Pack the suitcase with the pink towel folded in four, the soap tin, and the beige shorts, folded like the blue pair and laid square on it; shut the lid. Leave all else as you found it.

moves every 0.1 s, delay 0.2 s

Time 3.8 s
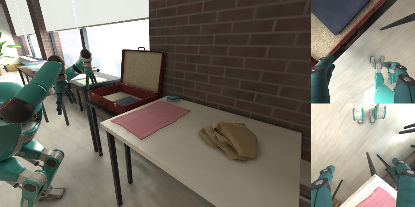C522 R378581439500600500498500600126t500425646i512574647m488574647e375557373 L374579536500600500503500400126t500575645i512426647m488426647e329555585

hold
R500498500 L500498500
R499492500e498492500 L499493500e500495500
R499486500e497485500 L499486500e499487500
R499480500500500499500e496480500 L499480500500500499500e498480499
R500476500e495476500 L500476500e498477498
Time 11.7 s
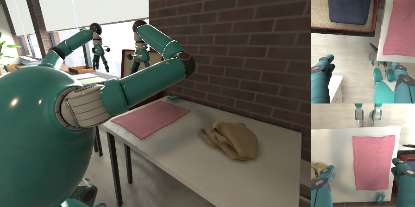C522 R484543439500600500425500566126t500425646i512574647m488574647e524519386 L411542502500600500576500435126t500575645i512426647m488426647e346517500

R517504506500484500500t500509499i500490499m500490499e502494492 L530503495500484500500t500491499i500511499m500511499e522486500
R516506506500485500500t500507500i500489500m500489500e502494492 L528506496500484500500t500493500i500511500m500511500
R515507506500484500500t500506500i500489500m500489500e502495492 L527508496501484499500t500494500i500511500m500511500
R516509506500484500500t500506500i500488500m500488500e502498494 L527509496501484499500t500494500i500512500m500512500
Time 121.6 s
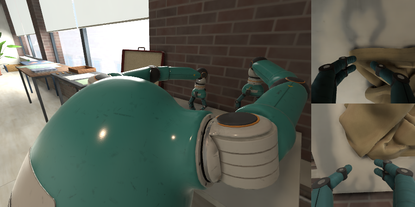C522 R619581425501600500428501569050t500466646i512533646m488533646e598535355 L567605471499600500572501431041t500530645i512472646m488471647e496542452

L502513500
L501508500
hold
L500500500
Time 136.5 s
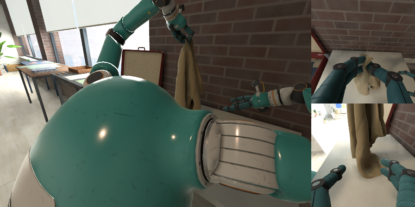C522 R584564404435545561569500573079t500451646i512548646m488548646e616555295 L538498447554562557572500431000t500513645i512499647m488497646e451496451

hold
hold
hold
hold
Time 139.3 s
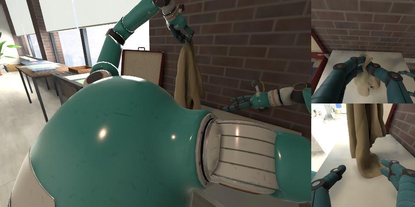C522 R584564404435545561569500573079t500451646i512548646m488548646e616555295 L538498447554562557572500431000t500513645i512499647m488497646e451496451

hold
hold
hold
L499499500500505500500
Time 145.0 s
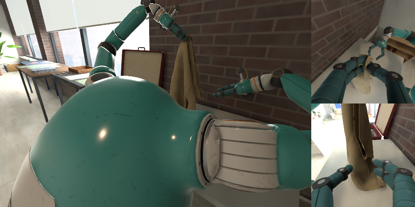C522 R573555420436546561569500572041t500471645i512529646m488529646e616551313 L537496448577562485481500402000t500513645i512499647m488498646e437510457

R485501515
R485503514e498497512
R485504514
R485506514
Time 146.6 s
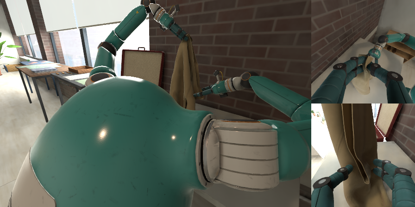C522 R558561435436546562569500572046t500468645i512531647m488531647e612553329 L537496448577562485481500402000t500513645i512499647m488498646e437510457

hold
hold
hold
hold
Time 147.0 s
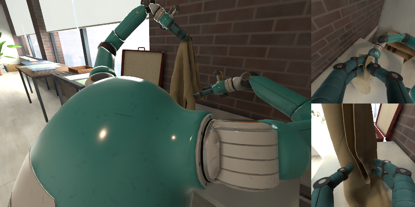C522 R558561435436546562569500572046t500468645i512531647m488531647e612553329 L537496449577562485481500402000t500513645i512499647m488498646e437510457

hold
hold
hold
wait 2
Rt500502500i500498500m500498500
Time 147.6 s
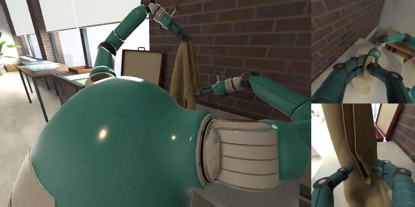C522 R558561435436546562569500572045t500468645i512531647m488531647e612553329 L537496449577562485481500402000t500513645i512499647m488498646e437510457

Rt500505500i500495500m500495500
hold
Rt500505500i500494500m500494500
Rt500505500i500494500m500494500
Rt500505500i500494500m500494500
Rt500505500i500494500m500494500
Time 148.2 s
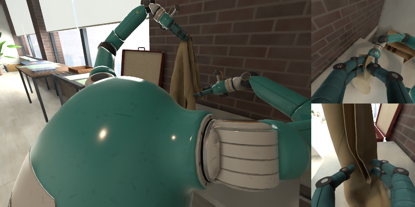C522 R558561435436546562569500572033t500474645i512524647m488524647e612553329 L537496448577562485481500402000t500513645i512499647m488498646e437510457

Rt500505500i500494500m500494500
Rt500505500i500494500m500494500
Rt500505500i500494500m500494500
Rt500505500i500494500m500494500
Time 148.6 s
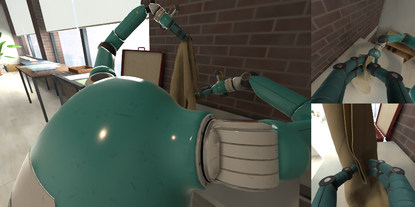C522 R558561435436546562569500572020t500480645i512518647m488518647e612553329 L537496448577562485481500402000t500513645i512499647m488498646e437510457

Rt500505500i500494500m500494500
Rt500505500i500494500m500494500
Rt500505500i500494500m500494500
Rt500505500i500494500m500494500
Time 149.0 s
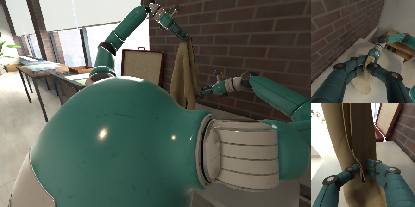C522 R558561435436546562569500572008t500486645i512511647m488511647e612553329 L537496448577562485481500402000t500513645i512499647m488498646e437510457

Rt500505500i500494500m500494500
Rt500505500i500494499m500494499
Rt500506499i500493499m500493499
Rt500503499i500496499m500495499
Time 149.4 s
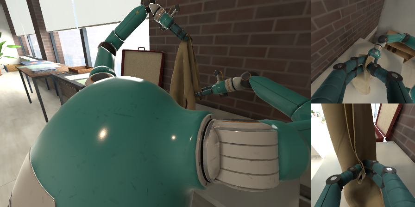C522 R558561435436546562569500572000t500490647i512506648m488506648e612553329 L537496448577562485481500402000t500513645i512499647m488498646e437510457

Rt500512495i500490496m500490496
Rt500521490i500483492m500483492
Rt500526486i500480489m500480489
Rt500525486i500480489
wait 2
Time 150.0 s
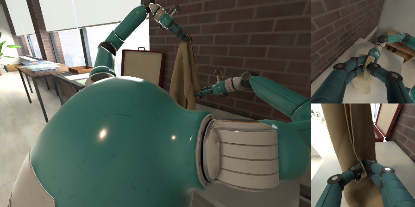C522 R558561435436546562569500572000t500491646i512504648m488505648e612553329 L537496448577562485481500402000t500513645i512499647m488498646e437510457

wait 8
R505496492500501497500 L499500498500496500500
R511491483499502493500 L498501497500493500500
R513488479499502492500 L497501496500492500500
R512488480499502491500 L496501496500491499500
R512489482498502491500 L497501497500491499500
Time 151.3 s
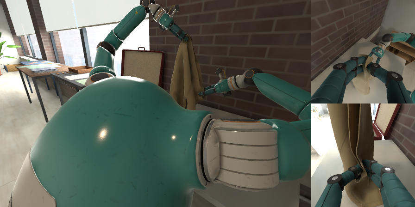C522 R562558429441551563571495570000t500491646i512504648m488505648e615548323 L536497448578562491489500401000t500513645i512499647m488497646e435510456

R511487482498502492500 L497501497500492500500
R511487482499501492500e503481483 L497501497500491500500
R511486483499501491500 L497501497500491500500
R510486483498502491500 L497501496500492501500
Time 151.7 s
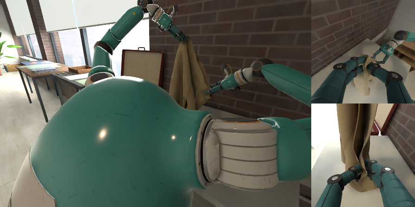C522 R567553421450559563572487568000t500491646i512504648m488505648e616540316 L535497446579562502503500400000t500513645i512499647m488497646e433509455

R510484483498502492500 L497502496500492501500
R510483483498502492500 L498502496500491500500
R509482484498502491500 L498501497500491500500e498494497
R508482485499502491500 L497501497500491500500
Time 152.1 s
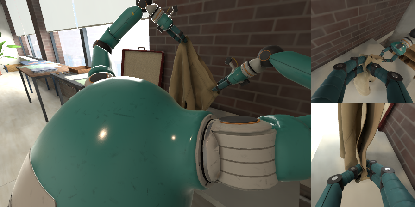C522 R572546414460567563572480567000t500491646i512504648m488505648e616532310 L534498445578562512516500401000t500513645i512499647m488497646e432508455

R508481485499502492500 L497501496500491500500
R507481485498502492500 L498502496500491500500
R506480486498502491500 L498501497500491500500
R505480487498502491500 L497501497500491500500
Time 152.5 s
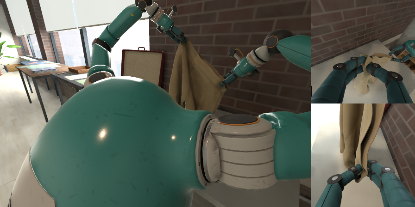C522 R575538407471572563571472565000t500491646i512504648m488505648e616525306 L533499444575562523529500404000t500513645i512499647m488497646e432506454

R505479488499503491500 L497501496500492500500
R505478488499503491500 L497502497500491500500
R505477488498502491500 L498502497500491500500
R504476489498502492500 L498501496500491500500
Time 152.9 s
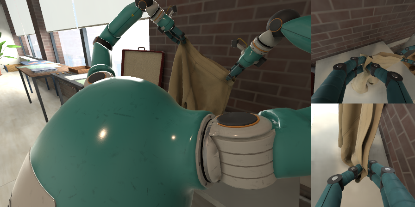C522 R578529401484577562569463563000t500491646i512504648m488505648e614518304 L532500443572562533542500409000t500513645i512499647m488497646e434504453

R502477491498502492500e494482501 L497501496500491500500
R500477492499502491500 L497501496500491501500
R499476493499502491500 L498501497500491500500
R499476493498503491500 L498502497500491500500
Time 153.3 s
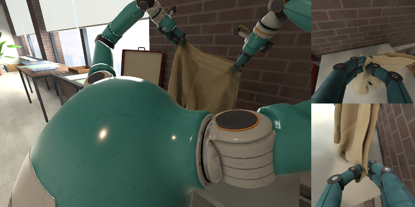C522 R579519397496579561565456562000t500491646i512504648m488505648e611511305 L531500441566562542553500415000t500513645i512499647m488497646e438501453

R499476494498503491500 L498502497500491500500
R498476494499502491500 L497501497500491500500
R498475494499502491500 L497501496500491500500
R497475495498503491500 L498501496500491500500
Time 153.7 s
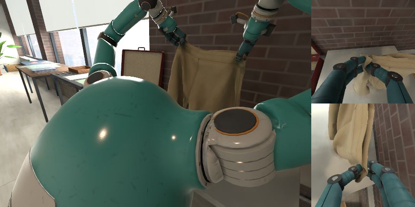C522 R579509394509580559561449560000t500491646i512504648m488505648e608504308 L530501440560562550564500423000t500513645i512499647m488497646e442498452

R496477496498502492500 L498501497500492500500
R498485498499501495500 L499501498500495500500
hold
R500500500 L500500500
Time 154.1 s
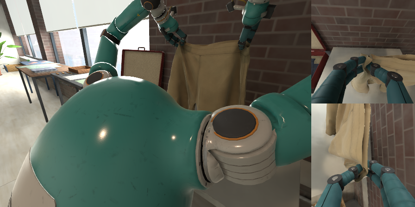C522 R578500392519580557557444560000t500491646i512504648m488505648e604497312 L529502439554562557572500431000t500513645i512499647m488497646e446496451

hold
hold
hold
hold
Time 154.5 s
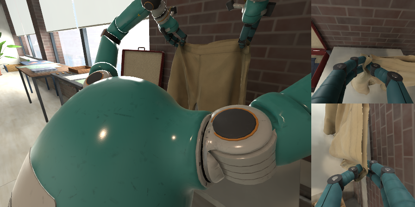C522 R578500392520580557557444560000t500491646i512504648m488505648e604497312 L529502439554562557572500431000t500513645i512499647m488497646e446496451

hold
hold
hold
hold
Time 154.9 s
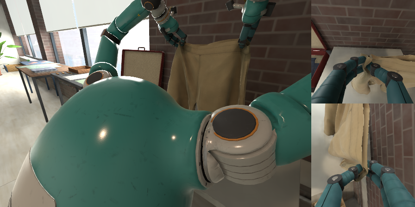C522 R578500392520580557557444560000t500491646i512504648m488505648e604497312 L529502439554562557572500431000t500513645i512499647m488497646e446496451

hold
hold
hold
hold
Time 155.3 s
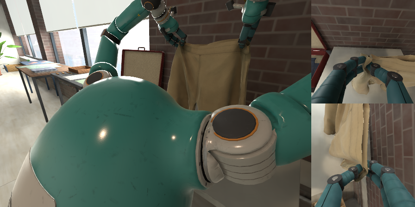C522 R578500392520580557557444560000t500491646i512504648m488505648e604497312 L529502439554562557572500431000t500513645i512499647m488497646e446496451

hold
hold
hold
B496500500
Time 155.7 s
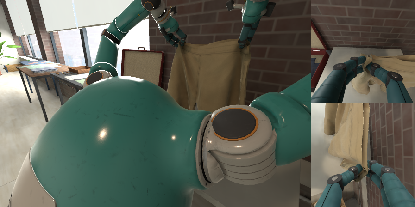C522 R578500392520580557557444560000t500491646i512504648m488505648e604497312 L529502439554562557572500431000t500513645i512499647m488497646e446496451

B488501500
B478503500
B469504500
B460504500
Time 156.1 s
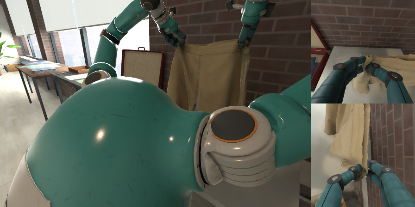C522 R575500389519580556557444560000t500491646i512504648m488505648e600497309 L526502436554562557572500431000t500513645i512499647m488497646e442496448

B452505500
B445506500
B440506500
B437506500
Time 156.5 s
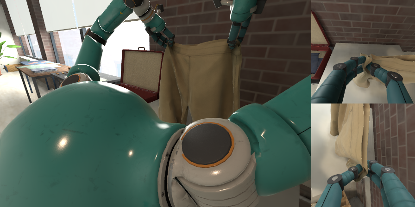C522 R559500376519580557557444560000t500491646i512504648m488505648e585497296 L510502423554562557572500431000t500513645i512499647m488497646e426496434

B434507500
B433507500
B433507500
B435507500
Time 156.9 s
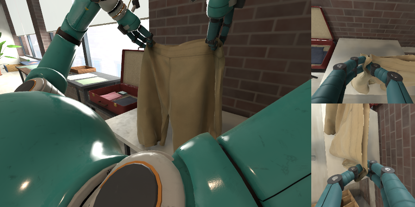C522 R537500357520580557557444560000t500491646i512504648m488505648e563497277 L487502404554562557572500431000t500513645i512499647m488497646e404496416

B438507500
B443506500
B449505501
B456505501
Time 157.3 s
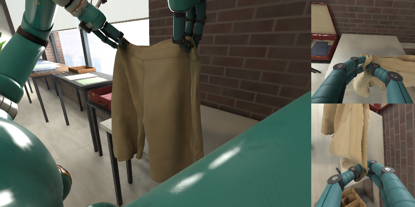C522 R515499339520580557557444560000t500491646i512504648m488505648e541497259 L466502386554562557572500431000t500513645i512499647m488497646e383496398

B464504500
B473503499
B483502500
B492501500
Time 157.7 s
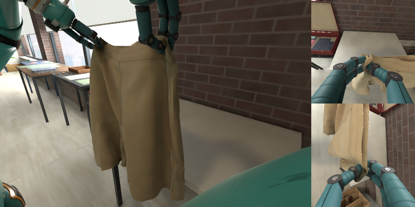C522 R502499328520580557557443560000t500491646i512504648m488505648e529497249 L453502375554562557572500431000t500513645i512499647m488497646e370496387

hold
hold
hold
hold
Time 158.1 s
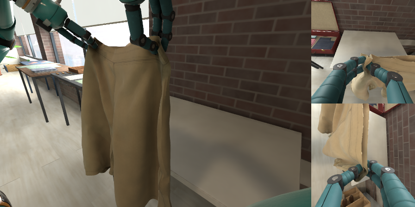C522 R501500327520580557557444560000t500491646i512504648m488505648e527497248 L452502375554562557572500431000t500513645i512499647m488497646e369496386

hold
hold
hold
R500500500
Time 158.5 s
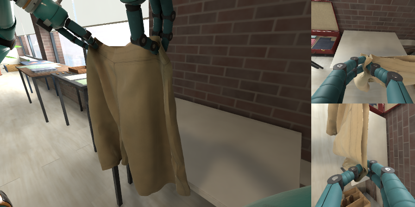C522 R501500327520580557557444560000t500491646i512504648m488505648e527497248 L452502374554562557572500431000t500513645i512499647m488497646e369496386

hold
hold
R500512500498500501500 L500512500498500502500
R500525499495501503500 L500525501497500503500
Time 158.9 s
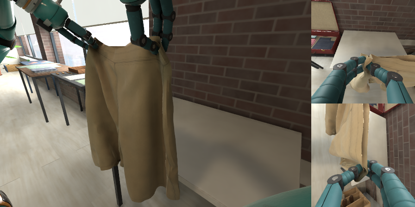C522 R501500327520580557557444560000t500491646i512504648m488505648e527497248 L452502374554562557572500431000t500513645i512499647m488497646e369496386

R501531500494501504500 L500530502497500503500
R501530500494500504500 L499530501496500504500
R501529499495500503500 L499529500496500504500
R500529499495501503500 L500529500496500504500
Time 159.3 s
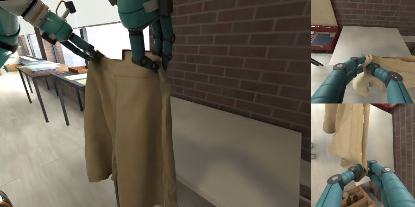C522 R501512327516585550560452564000t500491646i512504648m488505648e530502248 L452514375551567554572500431000t500513645i512499647m488497646e368500388

R500529499494501504500 L500530501496500504500
R501529500494501504500e504509499 L500530501496500503500e496508504
R501530500494500504500 L500529501496500503500e496507503
R500530499494500504500 L499529501496500504500
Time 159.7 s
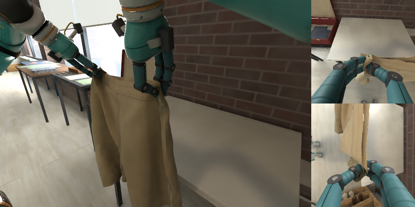C522 R502525327512590542563460566000t500491646i512504648m488505648e532507248 L452528375547573550572500431000t500513645i512499647m488497646e367504390

R500530499495501503500 L500529501496500504500
R500529500495501503500 L500529501496500504500
R501529500494500504500 L500529501496500503500
R501530499494500504500 L500529501496501503500
